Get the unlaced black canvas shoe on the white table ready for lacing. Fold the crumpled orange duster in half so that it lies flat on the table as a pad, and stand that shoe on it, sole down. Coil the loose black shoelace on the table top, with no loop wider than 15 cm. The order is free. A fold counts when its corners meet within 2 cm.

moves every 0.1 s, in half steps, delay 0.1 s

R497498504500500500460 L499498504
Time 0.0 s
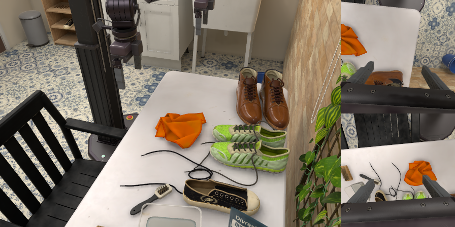C539 R465617440500600500532500595110e398517448 L530621540500600500532500595110e476599605

R514498500500494500460
R539496499500482500460
R547496496500478500500
R539496497500482500460
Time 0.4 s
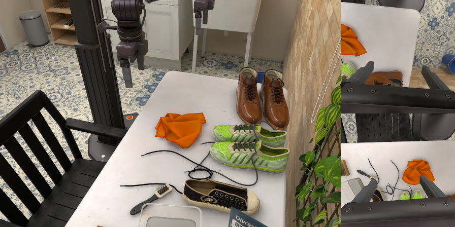C539 R471617439500600501522499597083e402525446 L530621540500600500532500595110e476599605

R531496497498486500460 L498500502
R526498500498488500460
R526498500500488500500e530530493
R528496501500486500500e532516493
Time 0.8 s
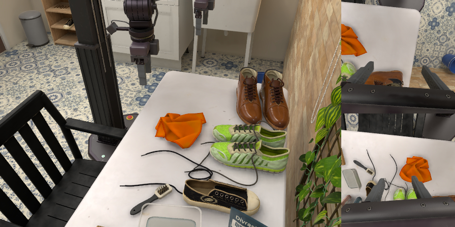C539 R478617438499600501513500599046e407533445 L530621540500600500532500595110e476599605

R535494498498484498500e538508492
R541496497500482500500e542506493
R547496496500480500500e552500493 L500498502
R549494496498478500500e552498495
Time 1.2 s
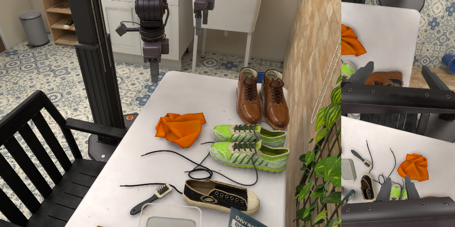C539 R486617437500600501501499600030e413534444 L530621540500600500532500595110e476599605

R554494495498476500500e562500496
R568494493500468500500e573502500
R578494493500464500500e584496504
R568494495500470500500e572498508
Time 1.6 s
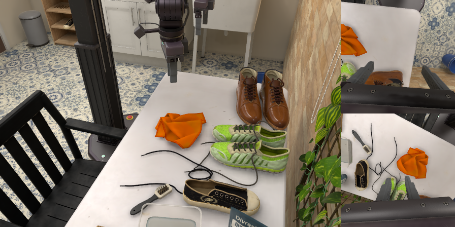C539 R500616435500600501479499598030e426534443 L530621540500600500532500595110e476599605

R545494498498480498500e548496506
R518498501e522498504
Re510500502
R495498503500500500500
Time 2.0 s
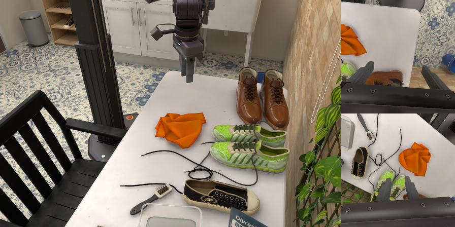C539 R508616434500600500467500594030e436533444 L530621540500600500532500595110e476599605

hold
hold
hold
hold
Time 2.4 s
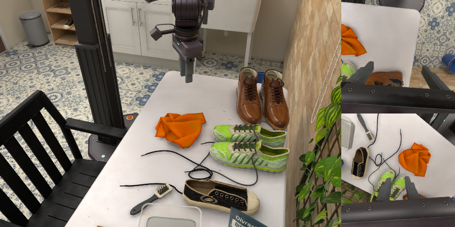C539 R508616434500600500467500594030e437533444 L530621540500600500532500595110e476599605

R497496506
hold
hold
hold
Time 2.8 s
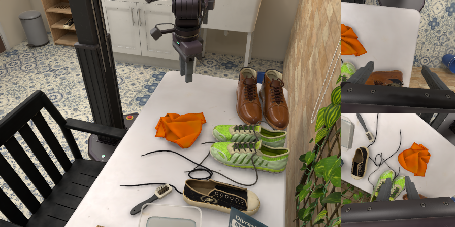C539 R508615435500600500467500594030e437533444 L530621540500600500532500595110e476599605

hold
L502498502
R497496504 L510498500499504494500
L525496496500510486500
L544492493502516478500
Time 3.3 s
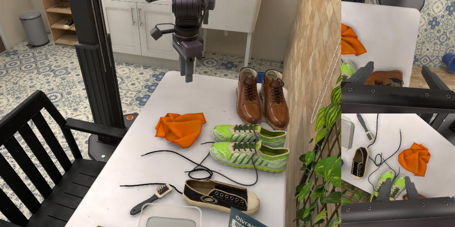C539 R508615435500600500467500594030e437533444 L532621539503600500534499594110e478598606

L556486481501526472500
L553478450498542465500
L543468416493558460500
L530452385494576452500
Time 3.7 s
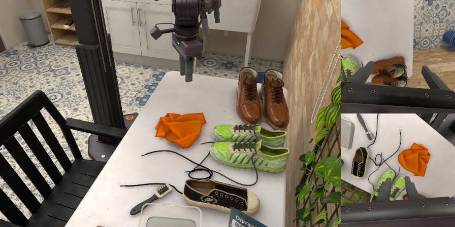C539 R508615435500600500467500594030e437533444 L542618533522598498551490585110e485596607

L514432356497596445500
L495418341500610439500e562460468
L469418336506618432500e561454466
L446426343512622427500e561444466
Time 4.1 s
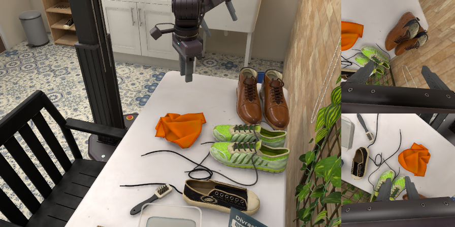C539 R508615434500600500467500594030e436533444 L546605503548583471586463536110e497589602

L425444357521624424500e559434463
L407468379526624421500e557428465
L400494406530622422500
L407520437535618425500
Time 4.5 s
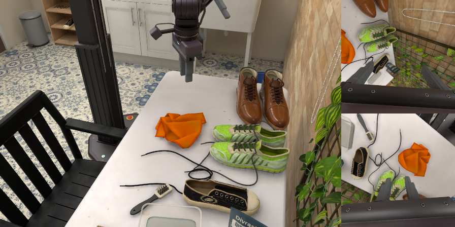C539 R508615434500600500467500594030e436533444 L528594469542561433535421450110e513572594

L422542470541612428500e539418472
L443558500542606434500e535416475
L471564528542596442500e528420478
L496564548543586449500e521424481
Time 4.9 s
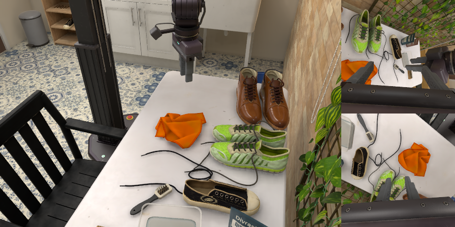C539 R508615434500600500467500594030e436533444 L515602463519566427455440434110e519558590

L516558562542576456500e515428482
L529546568540564466500e509432483
L539532570537552474500e505440485
L542520564530542479500e502448486
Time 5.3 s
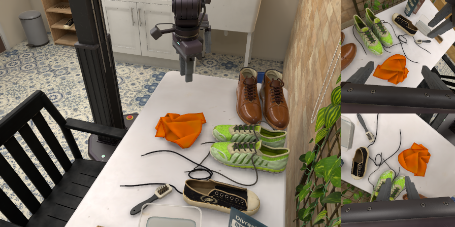C539 R508615435500600500467500594030e436533444 L519616477505584447407484467110e524540587

L539512555525532484500
L531506546520522489500
L519502532513514494500
L509500518507508497500
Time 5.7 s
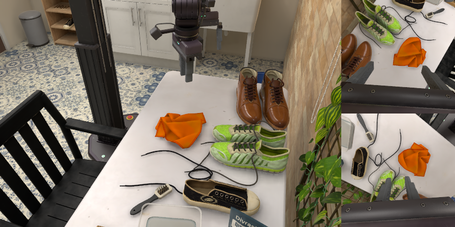C539 R508615435500600500467500594030e436533444 L526619487504592460401498485110e525534587

hold
hold
hold
hold
R499498504 L497496504
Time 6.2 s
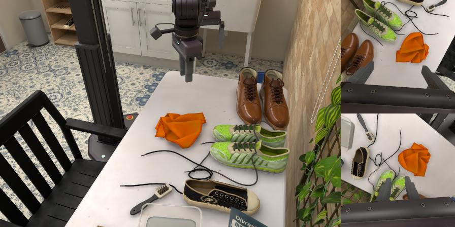C539 R508615434500600500467500594030e436533444 L528619488504593463401500489110e525533586

L497496506
hold
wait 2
R497500504
R497504504 L497504504
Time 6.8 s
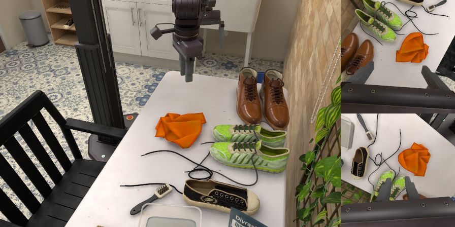C539 R508615435500600500467500594030e436533444 L528619489504593463401500489110e525532587

R497514504e508512501 L497514504e495514493
R498524502e508524501 L497524504e497526493
R498532502e508538501 L499534504e497538493
R500538502e508542501 L499540504e497542493
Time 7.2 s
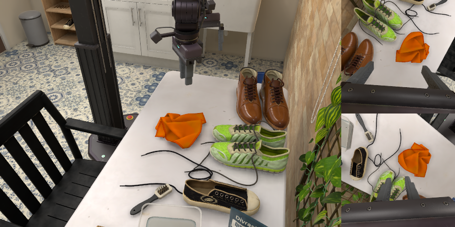C539 R508620434500600500467500594030e436538444 L527623489504593463401500489110e525538586

R499546504e508544501 L500546502e495546493
R499548504e508548501 L497548504e495550493
R497544504e508546501 L497544504e497548493
R497540504e508544501 L499540504e497546495
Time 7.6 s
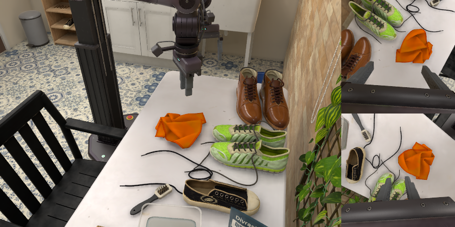C539 R508631434500600500467500594030e437548444 L528634489504593463401500489110e525547586

R499538504e508542501 L499540504e497544493
R499538504e508544501 L499540504e497544493
R497540504e508546501 L497540504e497546493
R498542502e506544501 L497540504e497544493
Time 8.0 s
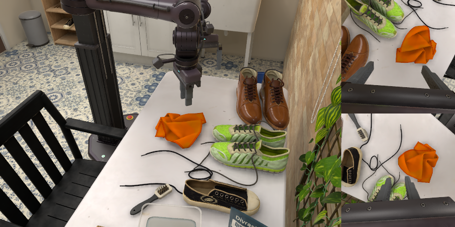C539 R508640435500600500467500594030e437557444 L528643489504593463401500489110e525557586

R498542502e508544501 L497542504e497546493
R499540504e508546501 L498542502e497548493
R497542504e508546501 L500542502e497548493
R497542504e508546501 L499542504e497546495
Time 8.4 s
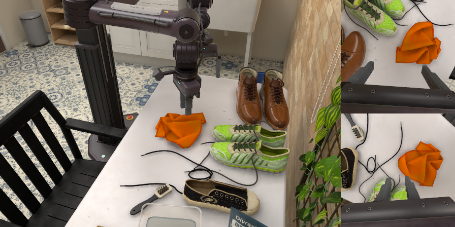C539 R508650435500600500467500594030e437567444 L528653489504593463401500489110e525567586

R500536502e508542501 L499538504e497542495
R500536502e508542501 L497538504e497542495
R497542504e506544501 L497542504e497544493
R497540504e506546501 L500540502e497544493
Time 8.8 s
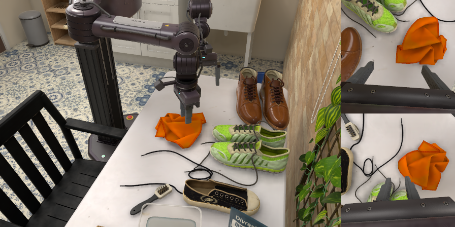C539 R508658435500600500467500594030e437574444 L528661489504593463401500489110e525574586

R500542502e506546501 L500542502e497546493
R498544502e508546501 L497542504e497548495
R499536504e506540501 L497538504e497542495
R499536504e506542501 L499538504e497542495
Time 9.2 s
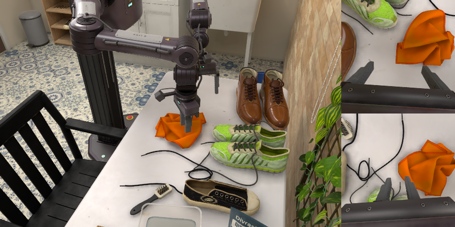C539 R508668435500600500467500594030e437584444 L528671489504593463401500489110e525583586

R498536502e506544501 L497538504e497544495
R498532502e506540501 L500532502e497540495
R498524502e506534501 L500522502e499532496
R497514504e504522501 L498514502e497520493
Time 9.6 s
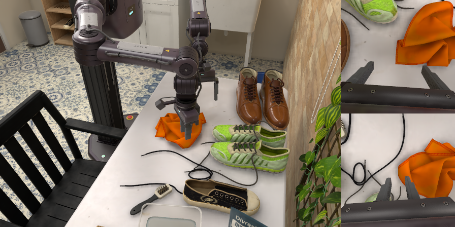C539 R508676435500600500467500594030e437592444 L528679489504593463401500489110e525592586

R499504504e506510501 Le496512497
hold
L499500504
hold
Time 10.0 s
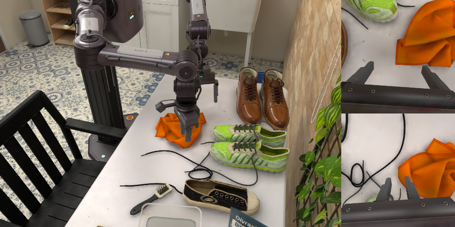C539 R508678435500600500467500594030e436595444 L527681489504593463401500489110e525595587

hold
R500512498500504500500 L499508496500500500460
R503526494500508500500e518498503 L500518490500498500460
R503532494500508500500e520494503 L500522488500500500460
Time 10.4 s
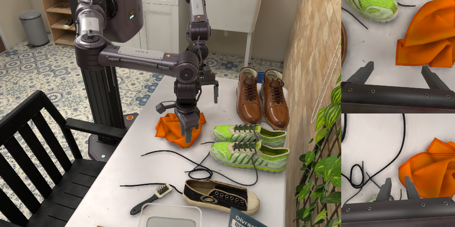C539 R508680434500600500469500595030e437596444 L528683488504593463401500489110e524595586

R503528496e518498503 L501522492
R500530500498502500500e511504504 L501522494
R500530502 L499522494498500500460
R500530502 L499522494498498500460
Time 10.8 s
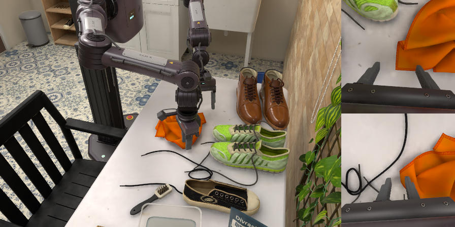C539 R509688433500600500472500596030e440595445 L528688485504593463401500489068e522599582

R498528502 L499520494500498500462
R498516502 L498510498
L498502502
hold
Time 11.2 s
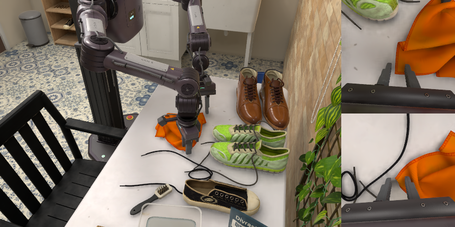C539 R509692433500600500472500596030e441597445 L528691484504593463401500488030e520601580

hold
hold
R498500502 L500502502
R498506502 L500506502
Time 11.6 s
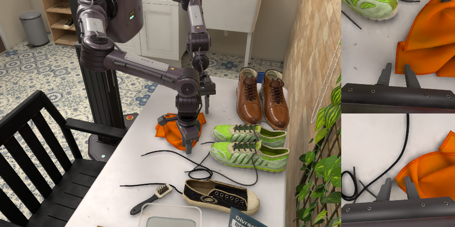C539 R509692433500600500472500596030e441597445 L528692484504593463401500488030e520601580

R497510504 L497508504
R499510504 L497510504
R500496502 L499498504
hold
